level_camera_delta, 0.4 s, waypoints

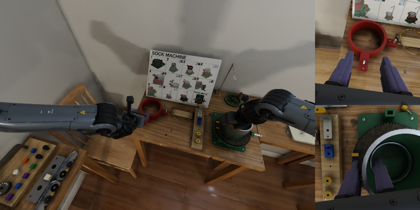R 353 590 338, 2 94 34, 100 1 -8, 26. L -80 557 366, 22 67 70, 95 0 -31, 50. Base. Camera 714, 0 80 60, 100 0 0

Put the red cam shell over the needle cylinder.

R499493500500500500508 L500501500
